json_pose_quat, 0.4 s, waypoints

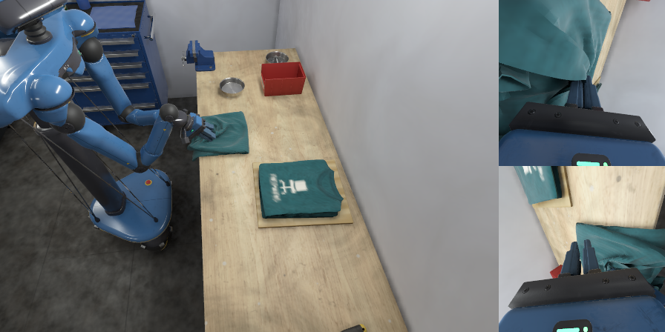R 575 -163 1038, 69 -2 -72, -72 1 -69, 11. L 574 -8 935, 90 -2 -44, 44 -1 90, 6. Base. Camera 593 -1019 1991, 11 57 -81, 99 -15 3
{"right": {"position": [0.575, -0.163, 1.038], "rotation": [0.261, -0.649, 0.663, -0.268], "gripper": 0.011}, "left": {"position": [0.574, -0.008, 0.935], "rotation": [0.381, 0.607, 0.592, 0.369], "gripper": 0.006}, "base": [0.000, 0.000, 0.000]}

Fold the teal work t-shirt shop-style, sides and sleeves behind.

{"left": {"position": [0.558, -0.008, 0.944], "rotation": [0.398, 0.595, 0.581, 0.388]}}
